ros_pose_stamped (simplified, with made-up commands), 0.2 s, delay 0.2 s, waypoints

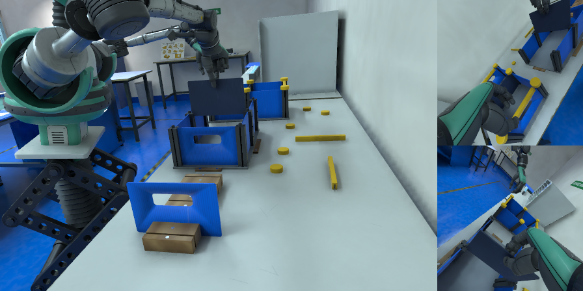R 473 -6 1026, 6 5 -100, 30 95 7, 0, tips 15 39 124, 24 54 125, 7 52 125, -10 43 56, -22 42 51. L 501 431 1008, 0 -1 -100, -70 71 0, 26, tips 15 -26 124, 23 -67 126, 6 -67 125, -10 -40 66, -21 -39 59. Base. Camera 344 -993 1184, 11 93 -35, 98 -16 -10
right_pose: {position: {x: 0.4731, y: -0.0055, z: 1.0257}, orientation: {x: 0.155, y: 0.987, z: 0.031, w: 0.024}}
right_gripper: {position: 0.0000}
right_thumb: {thumb_x: 0.0154, thumb_y: 0.0388, thumb_z: 0.1239}
right_index: {index_x: 0.0239, index_y: 0.0536, index_z: 0.1248}
right_middle: {middle_x: 0.0068, middle_y: 0.0523, middle_z: 0.1253}
right_ring: {ring_x: -0.0104, ring_y: 0.0432, ring_z: 0.0555}
right_little: {little_x: -0.0219, little_y: 0.0423, little_z: 0.0510}
left_pose: {position: {x: 0.5009, y: 0.4312, z: 1.0082}, orientation: {x: 0.380, y: -0.925, z: 0.003, w: 0.002}}
left_gripper: {position: 0.0257}
left_thumb: {thumb_x: 0.0151, thumb_y: -0.0263, thumb_z: 0.1242}
left_index: {index_x: 0.0234, index_y: -0.0672, index_z: 0.1256}
left_middle: {middle_x: 0.0059, middle_y: -0.0669, middle_z: 0.1252}
left_ring: {ring_x: -0.0100, ring_y: -0.0399, ring_z: 0.0664}
left_little: {little_x: -0.0214, little_y: -0.0392, little_z: 0.0595}
base: {forward: 0.0000, left: 0.0000, turn_left: 0.000}

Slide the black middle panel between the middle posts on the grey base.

right_pose: {position: {x: 0.4731, y: -0.0055, z: 1.0107}, orientation: {x: 0.155, y: 0.987, z: 0.029, w: 0.028}}
right_thumb: {thumb_x: 0.0162, thumb_y: 0.0462, thumb_z: 0.1215}
right_index: {index_x: 0.0225, index_y: 0.0502, index_z: 0.1234}
right_middle: {middle_x: 0.0060, middle_y: 0.0488, middle_z: 0.1236}
right_ring: {ring_x: -0.0106, ring_y: 0.0435, ring_z: 0.0553}
right_little: {little_x: -0.0215, little_y: 0.0422, little_z: 0.0510}
left_pose: {position: {x: 0.5004, y: 0.4315, z: 1.0078}, orientation: {x: 0.378, y: -0.926, z: 0.000, w: 0.000}}
left_gripper: {position: 0.0252}
left_thumb: {thumb_x: 0.0153, thumb_y: -0.0267, thumb_z: 0.1242}
left_index: {index_x: 0.0234, index_y: -0.0674, index_z: 0.1256}
left_middle: {middle_x: 0.0059, middle_y: -0.0669, middle_z: 0.1248}
left_ring: {ring_x: -0.0097, ring_y: -0.0401, ring_z: 0.0661}
left_little: {little_x: -0.0211, little_y: -0.0384, little_z: 0.0596}
base: {forward: -0.0003, left: 0.0000, turn_left: 0.000}
